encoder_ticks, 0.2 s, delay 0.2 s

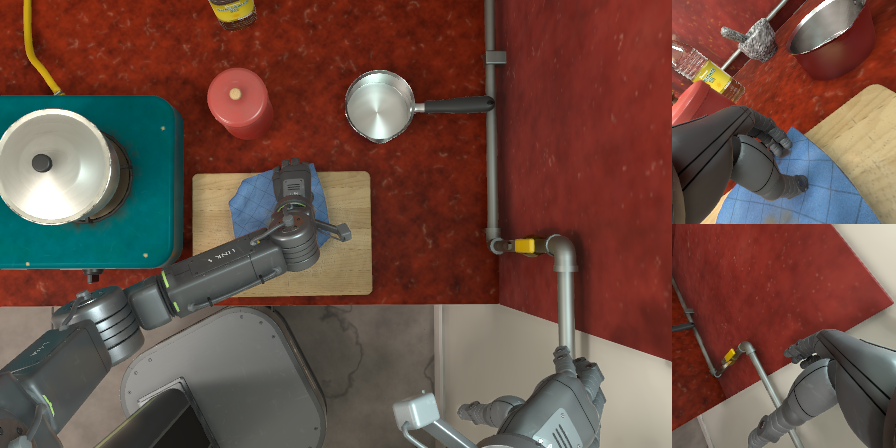R joints 133 8 -113 94 94 -68 84, 513 53 1197, 0 0 -100, 100 0 0, 81, tips 13 -10 103, 18 89 104, 3 90 105, -11 90 102, -24 88 86. L joints 1 14 -7 79 -24 -69 82, 434 356 668, 1 2 -100, -40 -92 -2, 34, tips 15 -16 105, 18 -62 106, 3 -62 106, -11 -63 102, -24 -65 92. Torso joints 767. Camera 423 236 1700, 3 3 -100, 88 -47 1
3556,2136,766,3114,3122,1276,3004,81,13,-10,103,18,89,104,3,90,105,-11,90,102,-24,88,86,2055,2212,1963,2951,1772,1259,2986,34,15,-16,105,18,-62,106,3,-62,106,-11,-63,102,-24,-65,92,767

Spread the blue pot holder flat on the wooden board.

3556,2136,766,3114,3123,1275,3003,81,13,-10,103,18,89,104,3,90,105,-11,90,102,-24,88,86,2072,2224,1980,2920,1785,1271,2985,32,14,-19,104,17,-62,105,3,-63,106,-11,-63,102,-24,-64,92,766
